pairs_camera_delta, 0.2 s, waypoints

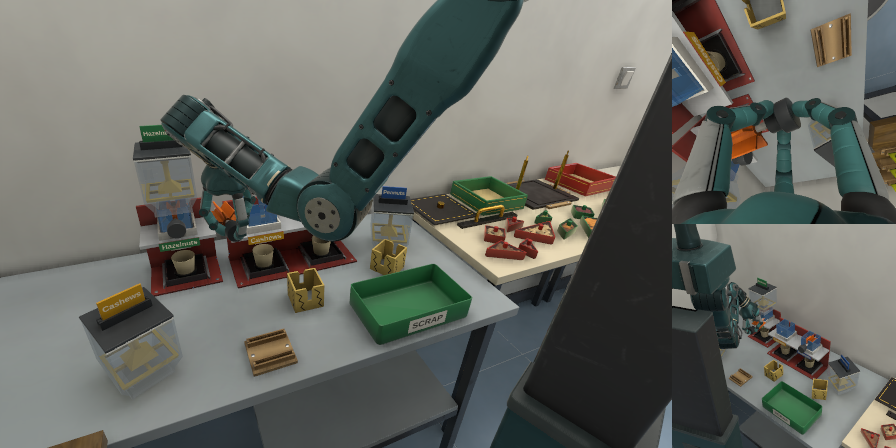R -206 10 742, -4 86 50, -43 44 -79, 25, tips 0 -21 151, 17 10 151, -19 11 151. Base. Camera 611, 4 -87 -49

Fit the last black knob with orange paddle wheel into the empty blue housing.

position x=+7 y=-47 z=+28 rotation rx=+0.2 ry=+2.4 rz=+1.8 grip=-15 thumb thumb_x=+0 thumb_y=+17 thumb_z=-8 index index_x=-18 index_y=-11 index_z=-10 middle middle_x=+20 middle_y=-16 middle_z=-13 | base forward=+0 left=+0 turn_left=+0.0
